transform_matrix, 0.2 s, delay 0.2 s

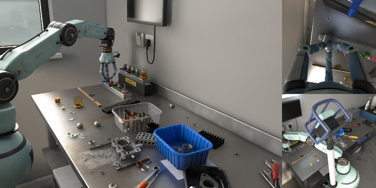R 566 351 60, 1 1 -100, -21 -98 -1, 18, tips 0 -17 146, 14 8 146, -16 9 146. Base. Camera -55 -1033 488, 49 80 -34, 85 -52 1
matrix: 0.978 -0.207 0.007 0.566 -0.207 -0.978 0.010 0.351 0.005 -0.011 -1.000 0.060; gripper: 0.018; thumb: 0.000 -0.017 0.146; index: 0.014 0.008 0.146; middle: -0.016 0.009 0.146
base: 0.000 0.000 0.000

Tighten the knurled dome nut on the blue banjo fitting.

matrix: 0.753 -0.658 0.010 0.566 -0.658 -0.753 0.007 0.351 0.003 -0.012 -1.000 0.060; gripper: 0.003; thumb: 0.000 -0.009 0.142; index: 0.000 0.005 0.139; middle: -0.003 0.000 0.139
